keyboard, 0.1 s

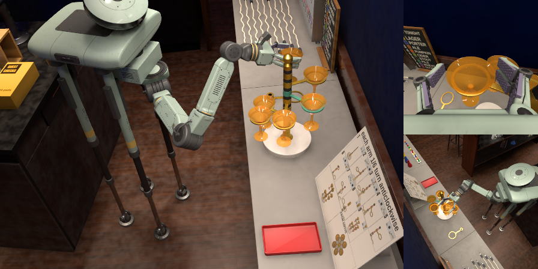R 220 994 1389, 93 31 20, 21 0 -98, 104. Base. Camera 2209, -9 70 71, 99 12 0

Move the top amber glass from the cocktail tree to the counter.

> x18
